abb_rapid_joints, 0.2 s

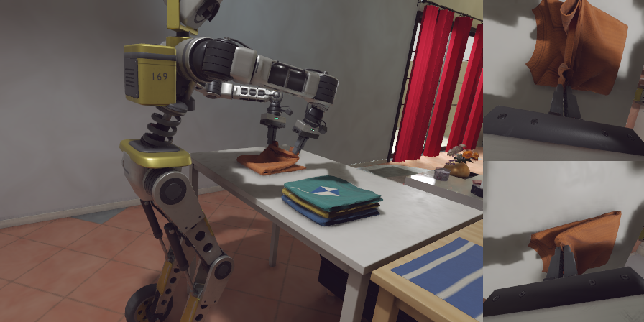R joints 78 25 -92 68 -78 78 -50, 495 -96 843, -21 26 -94, -98 -2 21, 4. L joints 68 18 -74 61 -93 89 -54, 503 73 841, -23 -24 -94, -97 10 22, 4. Torso joints 405. Base. Camera -388 -944 1130, 56 78 -28, 82 -57 6
T_ROB_R: MoveAbsJ [77.6,25.1,-92.4,67.6,-77.6,77.8,-50.1], vmax, fine, tool0;
T_ROB_R: g_MoveTo 4.1;
T_ROB_L: MoveAbsJ [68.3,17.9,-73.8,61.0,-93.0,89.2,-54.2], vmax, fine, tool0;
T_ROB_L: g_MoveTo 4.0;
Set_torso [405.4];
Set_base [0.0,0.0,0.0];

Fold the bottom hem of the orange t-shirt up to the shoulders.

T_ROB_R: MoveAbsJ [77.4,24.7,-92.5,67.1,-77.7,77.8,-50.3], vmax, fine, tool0;
T_ROB_R: g_MoveTo 5.8;
T_ROB_L: MoveAbsJ [68.2,17.4,-73.7,59.6,-92.8,89.2,-55.0], vmax, fine, tool0;
T_ROB_L: g_MoveTo 6.3;
Set_base [0.1,0.1,0.0];
